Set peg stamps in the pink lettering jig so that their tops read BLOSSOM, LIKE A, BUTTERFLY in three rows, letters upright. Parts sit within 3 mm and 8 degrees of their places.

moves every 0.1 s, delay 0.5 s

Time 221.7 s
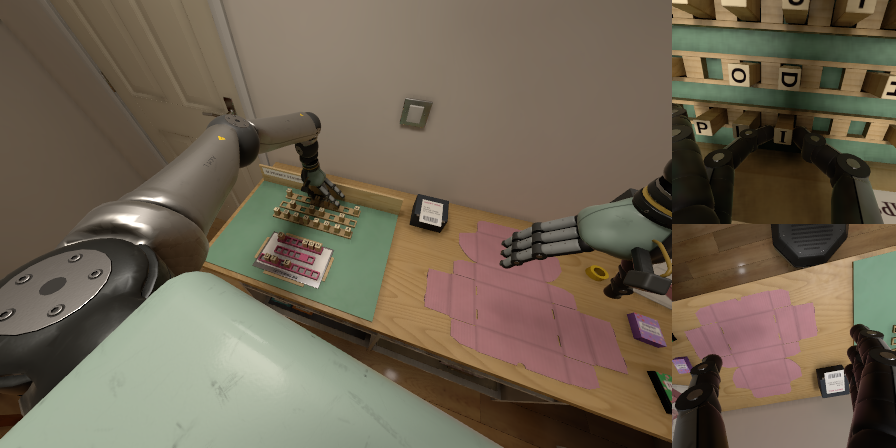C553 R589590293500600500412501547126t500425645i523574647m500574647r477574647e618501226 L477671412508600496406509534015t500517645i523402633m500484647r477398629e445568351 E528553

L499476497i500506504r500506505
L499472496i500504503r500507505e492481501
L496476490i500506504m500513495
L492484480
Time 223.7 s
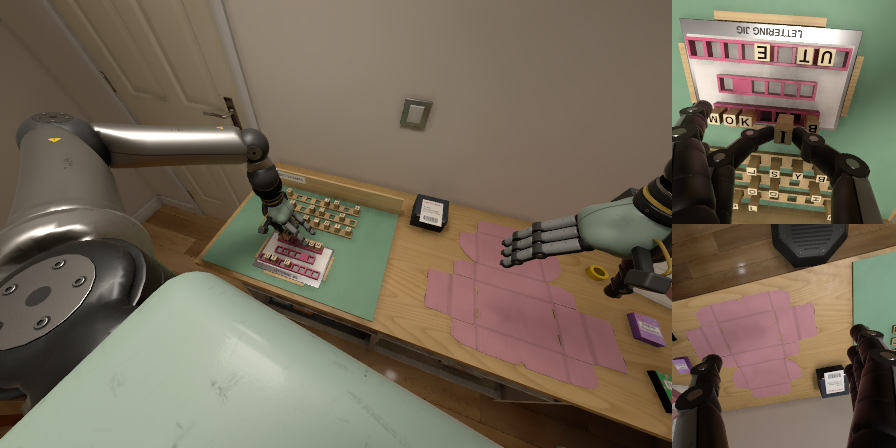C553 R589589294500600500412501547126t500425645i523574647m500574647r477574647e618501227 L454656356506600498406507534013t500516645i523422645m500485646r477414642e387558328 E528553

L500501499500499500500
L499509500500499498500
L499518500499499497500
L498521500499500498500
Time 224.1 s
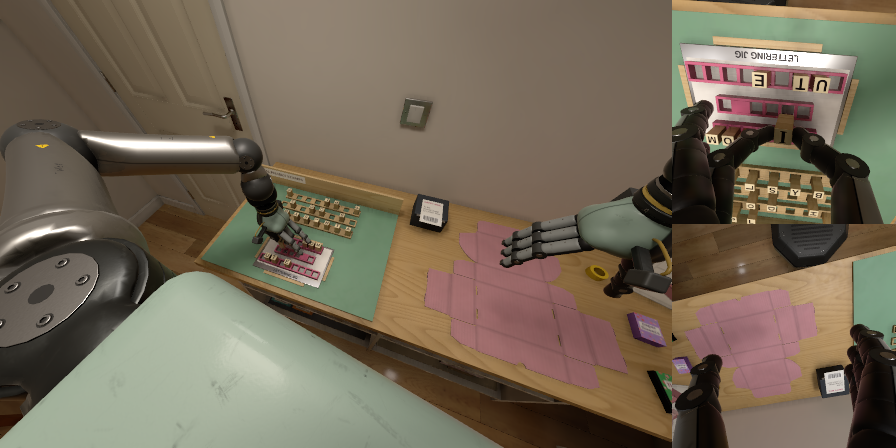C553 R589589294500600499412501547126t500425645i523574647m500574647r477574647e618501227 L452658352506600497406507534013t500516645i523423646m500485646r477414642e386558327 E528553

L500519499500500499500t500494498m500510497
L500513499t500498499m500503499
L500508498t500501500m500499500
hold
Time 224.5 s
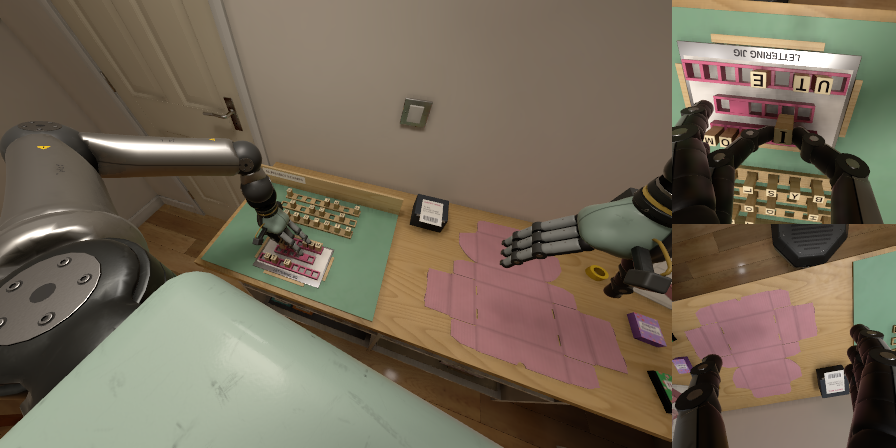C553 R589589294500600500412501547126t500425645i523574647m500574647r477574647e618501227 L452661352508600497406509533013t500516645i523423646m500485646r477414642e386559327 E528553

L500500499t500501500
Lt500501500m500499500
Lt500503500m500497500
Lt500503500
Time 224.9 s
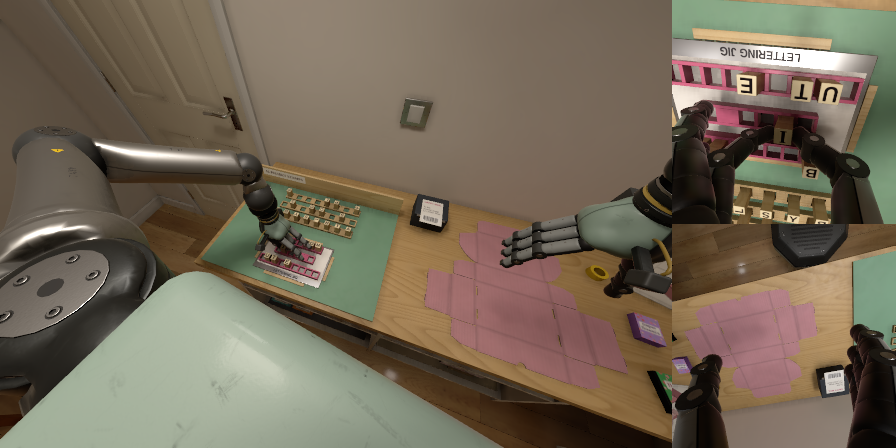C553 R589589294500600500412501547126t500425645i523574647m500574647r477574647e618501227 L452669352509599496406510532015t500517645i523423646m500484647r477414642e387561327 E528553

Lt500503500i500494497r500496497
L500497499i500486492r500491494
L500491499i500481488r500488491
L500484500t500501500i500485490
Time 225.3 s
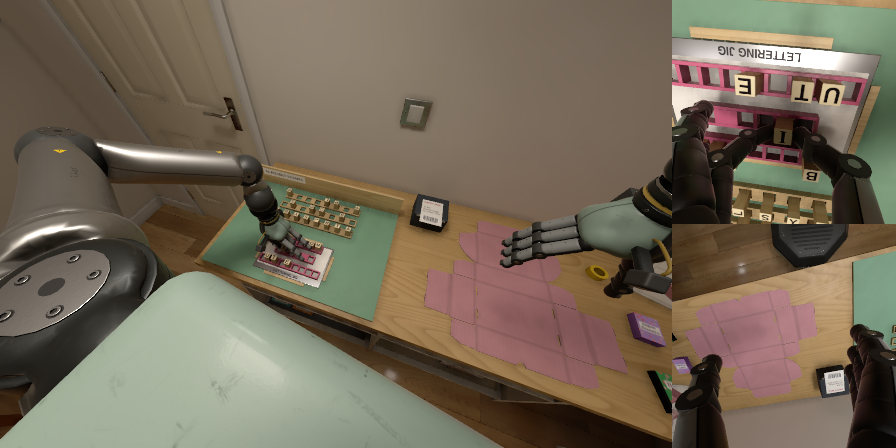C553 R589589294501600500412501547126t500425645i523574647m500574647r477574647e618501227 L452669353509599496406510533018t500518645i523423646m500482647r477414642e387561328 E528553

L500482508i500489492r500493494
L499484519i500493495r500492493
L499488534i500495496r500494495e512493512
L498492545
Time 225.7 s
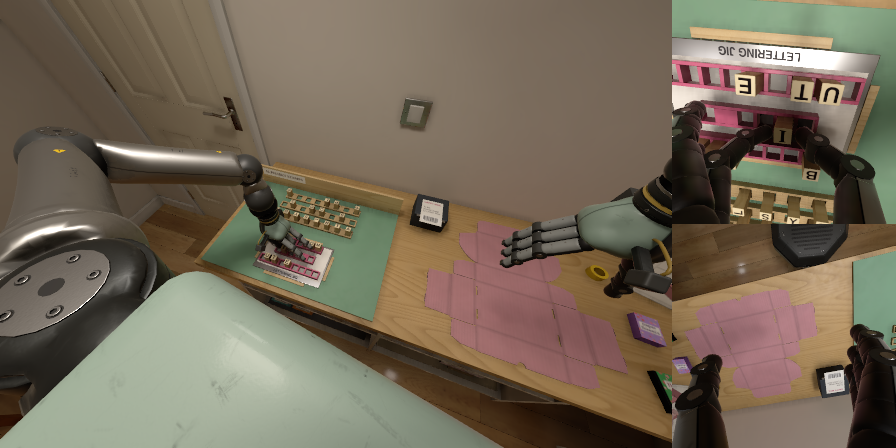C553 R589589294500600500412501547126t500425645i523574647m500574647r477574647e618501227 L452668353509599496406510533023t500521645i523411639m500480647r477405636e387561327 E528553

L498494554r500497497
L497496558i500498498
L496497560501500501500
L496498559r500497497
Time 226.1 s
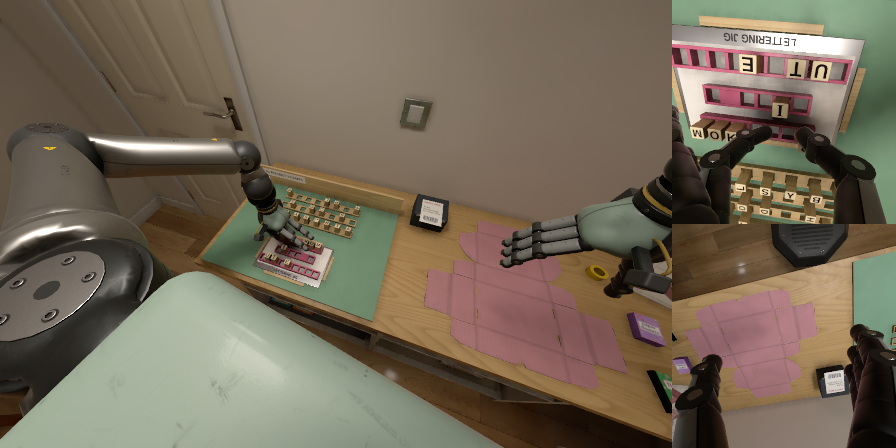C553 R590589294501600500412501547126t500425645i523574647m500574647r477574647e618501227 L451661361509599496406510533023t500521645i523398630m500480647r477400632e388559329 E528553

L497499559
L497501555e554500526
L497503549501500501500
L497503543e563510517
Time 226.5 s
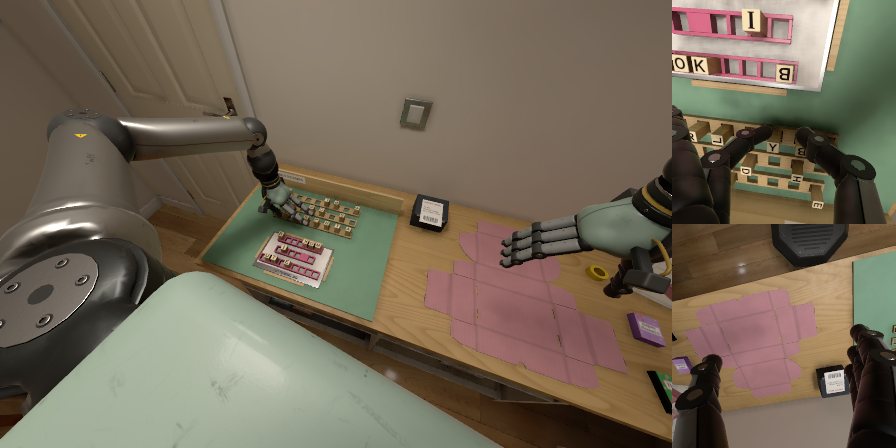C553 R589590294501600500412501547126t500425645i523574647m500574647r477574647e618501227 L450660383509599495406510533023t500521645i523400631m500480647r477400631e396558335 E528553

L497505533e561517511
L498505524i500497497e555524505
L499506513e539524500
L500507504e520517498
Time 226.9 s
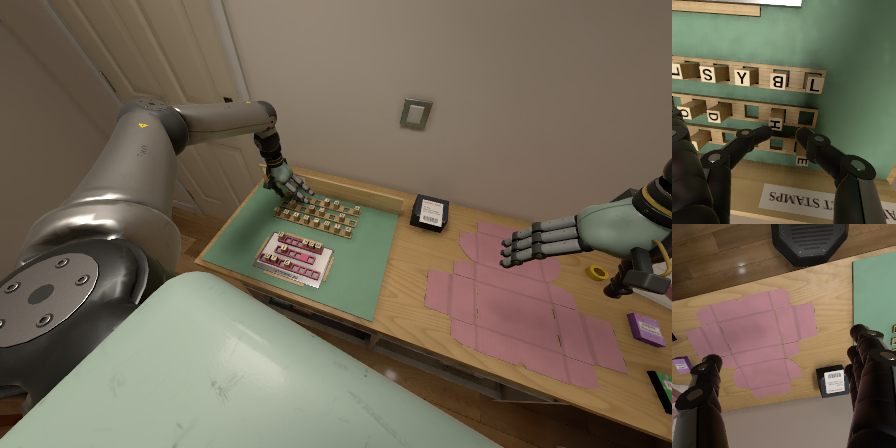C553 R589590293501600500412501547126t500425645i523574647m500574647r477574647e618502226 L448661411509599495406510533023t500521645i523400631m500480647r477400632e422560348 E528553

L499505499e508510498
L499502498501500500500i500496497e503505499
Le502503499
L500499497i500498498
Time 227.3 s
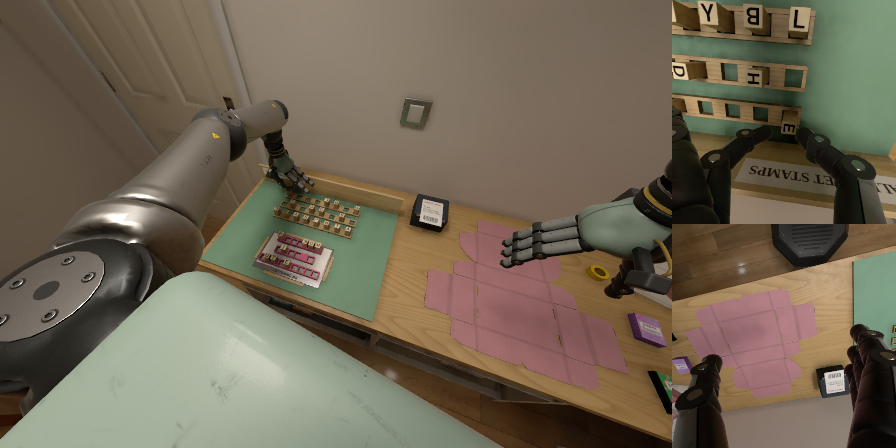C553 R589589293501600500412501547126t500425645i523574647m500574647r477574647e618501226 L448664422508600495406510533023t500521645i523400631m500480647r477400632e443567351 E528553

hold
L499503497
L498509497t500499500m500501500r500497497
L499510497t500496500m500504500
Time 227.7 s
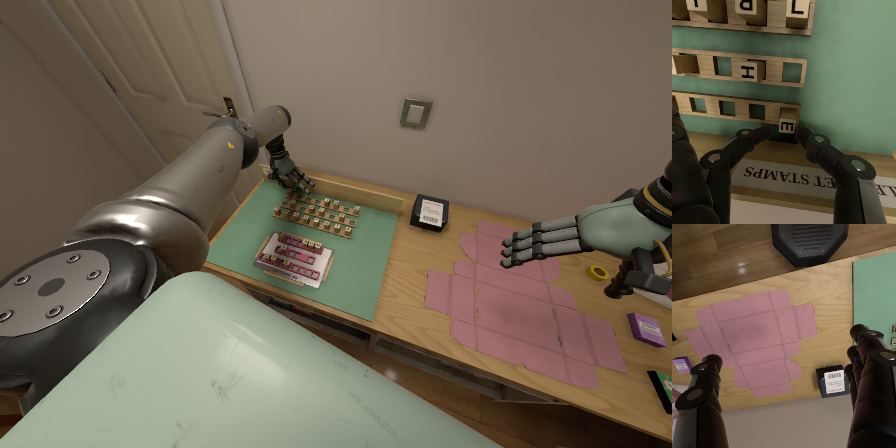C553 R589589293501600500412501547126t500425645i523574647m500574647r477574647e618501226 L448666423508600496406509533023t500521645i523398629m500480647r477400632e445569351 E528553

L500507497t500495500m500505500
Lt500495500m500505500r500497497
L500500497t500495500m500505500
Lt500499499m500502499r500497497
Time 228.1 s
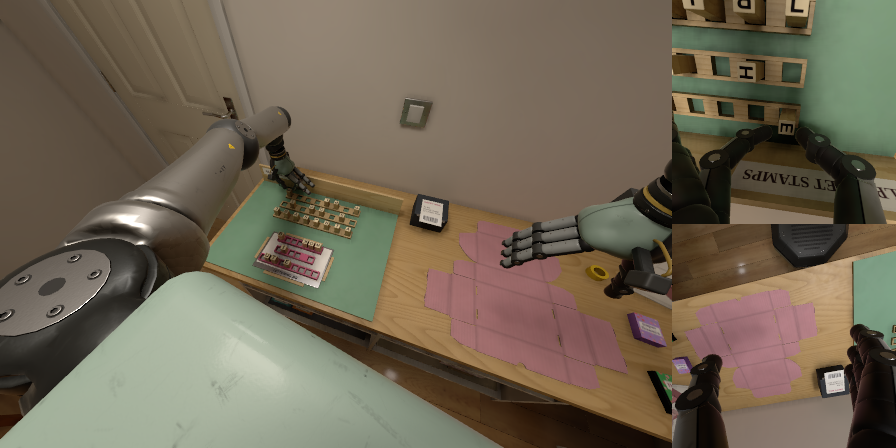C553 R589589293500600500412501547126t500425645i523574647m500574647r477574647e618501226 L447669422508600496406509533023t500521645i523397629m500480647r477400632e445571350 E528553

Lt500496498i500503502m500507497r500498498
Lt500493497i500506505m500512495r500501501
Lt500492497i500506505m500513495r500504503
Lt500492497i500506505r500506505
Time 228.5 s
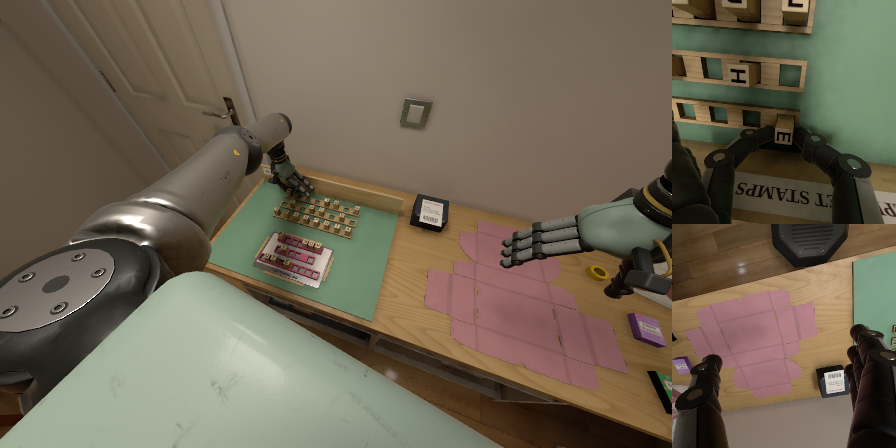C553 R589589293500600500412501547126t500425645i523574647m500574647r477574647e618501226 L447671422508600496406509533016t500517645i523397629m500484647r477401632e446573350 E528553

Li500506505r500506505
L500497496i500507505r500507505
Li500507504r500504503
Li500507504
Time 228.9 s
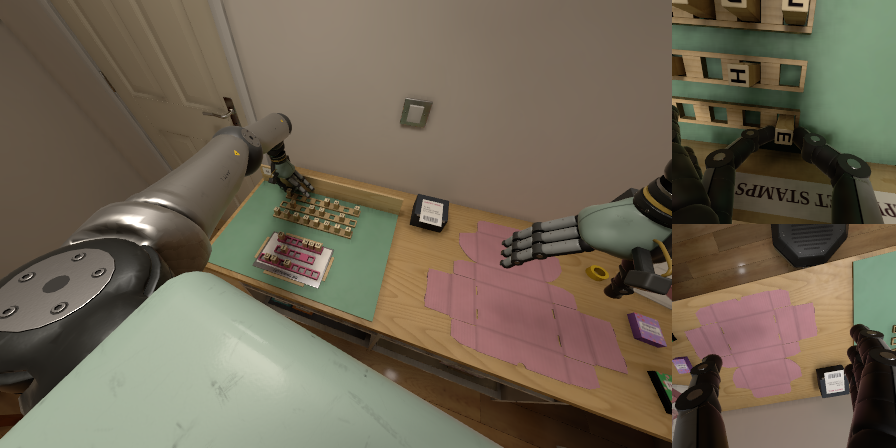C553 R589589293500600500412501547126t500425645i523574647m500574647r477574647e618501226 L447671422508600496406509533013t500517645i523401632m500486646r477402634e446573350 E528553

L500499497500499500500i500507504
L500497497i500507504
L500491497i500507504
L500482497
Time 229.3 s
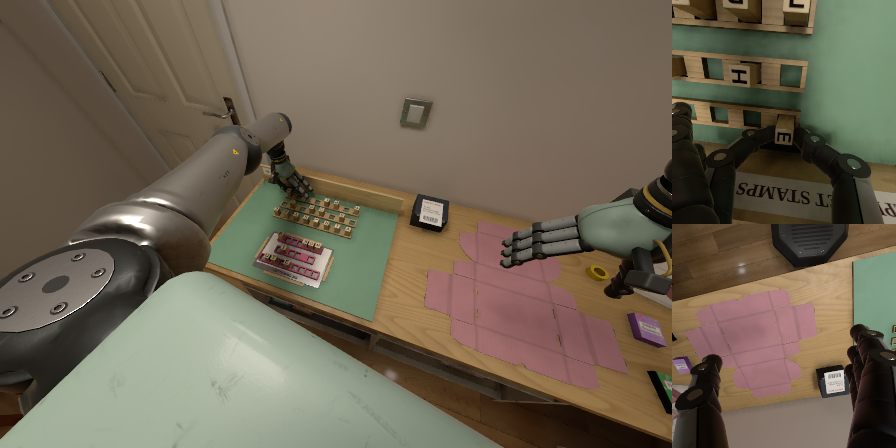C553 R589589293500600500412501547126t500425645i523574647m500574647r477574647e618501226 L447671422508600496406509533013t500517645i523409638m500486646r477411640e446573350 E528553

L500474497
L500472494500502500500
L501479485500506500500
L504486475500512500500
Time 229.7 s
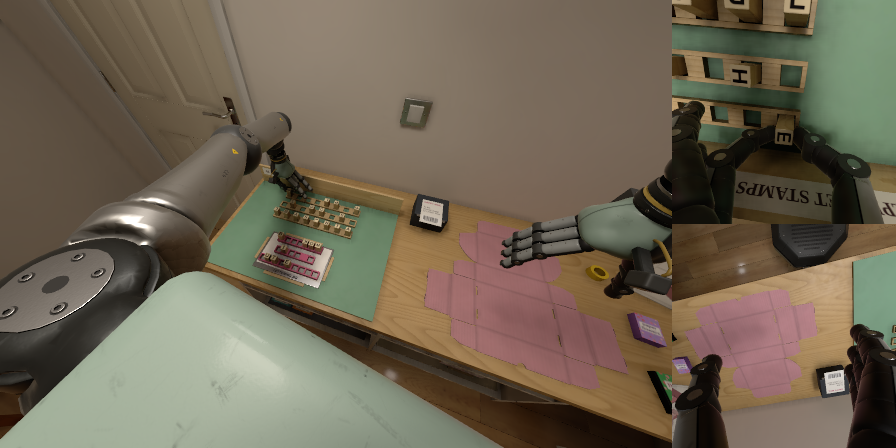C553 R589589293500600500412501547126t500425645i523574647m500574647r477574647e618501226 L447669422508600496406509532013t500517645i523418643m500486646r477411640e445572350 E528553

L507489465500519501500
L509491457500525501500e458488490
L512493450500530500500e461491488
L513495445500533500500
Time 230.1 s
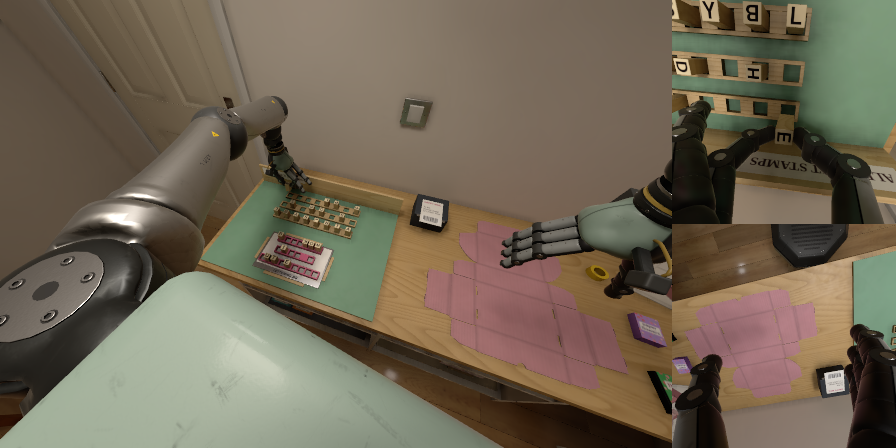C553 R589589293500600500412501547126t500425645i523574647m500574647r477574647e618501226 L447660420508600496407509536013t500517645i523421645m500486646r477411640e435562351 E528553

L513496444499533500500
L513497443499533500500
L513498444500533500500
L512500444500533500500
